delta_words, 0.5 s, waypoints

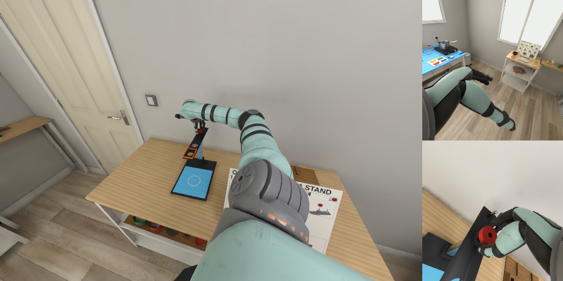R -66 448 687, 0 100 0, 40 0 92, 37, tips 13 15 105, 18 65 105, 3 63 105. L -531 124 -130, -36 65 67, 82 -13 56, 81, tips 13 10 103, 18 -89 104, 3 -89 105. Base. Head -60 37. Camera 726, 0 60 80, 100 0 0

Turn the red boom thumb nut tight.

R right 0 tipnear 1 ccw 63 open 4t499498500i500500500m500502500 L right 0 tipaway 0 B500500500
